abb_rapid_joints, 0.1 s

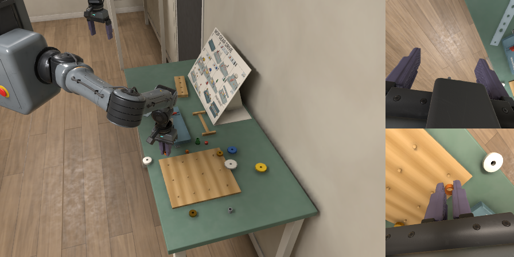R joints 75 114 -104 125 -64 -11 93, 182 -528 98, 0 -1 -100, -8 100 -1, 15. L joints 124 4 -114 76 -78 38 159, 530 20 372, 0 0 -100, 0 -100 0, 94. Torso joints 608. Base. Camera -649 -1058 1067, 68 33 -65, 44 -90 0
T_ROB_R: MoveAbsJ [75.4,114.2,-104.0,125.3,-63.8,-10.7,93.3], vmax, fine, tool0;
T_ROB_R: g_MoveTo 14.5;
T_ROB_L: MoveAbsJ [124.0,3.7,-114.4,76.3,-77.7,38.0,159.4], vmax, fine, tool0;
T_ROB_L: g_MoveTo 94.0;
Set_torso [608.4];
Set_base [0.0,0.0,0.0];

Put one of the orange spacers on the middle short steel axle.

T_ROB_R: MoveAbsJ [75.4,105.7,-100.1,124.9,-67.5,-10.6,95.1], vmax, fine, tool0;
T_ROB_R: g_MoveTo 0.0;
T_ROB_L: MoveAbsJ [124.0,3.7,-114.4,76.3,-77.6,38.0,159.4], vmax, fine, tool0;
Set_base [0.2,0.1,0.0];
